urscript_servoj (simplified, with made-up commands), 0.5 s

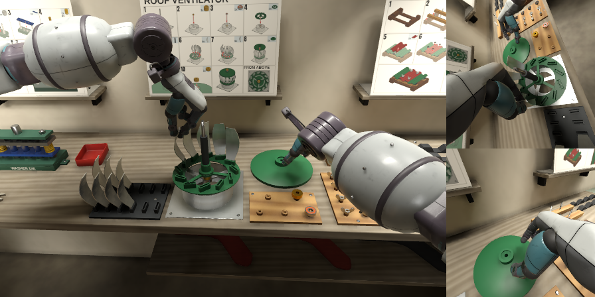R joints 120 46 -88 93 -127 52 -85, 940 -153 68, 22 49 -84, 91 -41 0, 38, tips 21 18 153, 22 98 154, 8 54 93. L joints 138 41 -89 99 89 -83 7, 763 137 186, -10 37 -92, -64 68 35, 0, tips 21 -48 153, 25 -64 155, 9 -55 79. Torso joints 307. Base. Camera 196 -264 574, 75 36 -55, 41 -91 -3
right: servoj([2.0988, 0.7988, -1.5412, 1.6253, -2.2165, 0.9118, -1.4826])
right: rq_move(174)
right: set_thumb([0.021, 0.018, 0.153])
right: set_index([0.022, 0.098, 0.154])
right: set_middle([0.008, 0.054, 0.093])
left: servoj([2.4012, 0.7202, -1.5556, 1.7244, 1.5558, -1.4428, 0.1135])
left: rq_move(255)
left: set_thumb([0.021, -0.048, 0.153])
left: set_index([0.025, -0.064, 0.155])
left: set_middle([0.009, -0.055, 0.079])
set_torso([0.307])
set_base([0.000, 0.000, 0.0000])

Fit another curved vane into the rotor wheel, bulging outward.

right: rq_move(173)
right: set_thumb([0.022, 0.019, 0.153])
right: set_index([0.021, 0.098, 0.154])
right: set_middle([0.008, 0.055, 0.092])
left: servoj([2.3756, 0.6933, -1.5447, 1.6280, 1.6291, -1.4742, 0.0504])
left: set_thumb([0.022, -0.057, 0.150])
left: set_index([0.026, -0.055, 0.152])
